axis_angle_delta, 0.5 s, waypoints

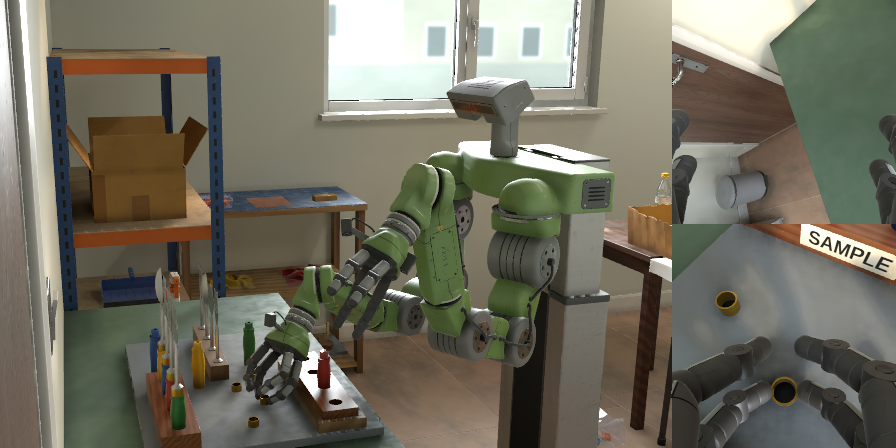R 610 126 47, 58 38 -72, 54 -84 0, 15, tips 18 -15 146, 18 15 146, -18 17 147, -18 -17 147. L 543 469 321, 66 33 -68, -29 -72 -63, 126, tips 18 74 147, 18 -74 147, -18 -74 147, -18 74 147. Base. Camera 922 1658 745, -28 -93 -22, -96 29 1

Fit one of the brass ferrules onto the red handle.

right position: -0.8 0.7 3.0; rotation: -0.08 0.06 1.00 1.4; gripper: 1.4; thumb: 0.0 0.0 0.1; index: 0.0 0.0 0.0; middle: 0.0 -0.2 0.0; ring: 0.0 0.2 0.0
left position: 0.0 0.0 0.0; rotation: 1.00 0.05 -0.01 0.1
base: 0.0 0.0 0.0
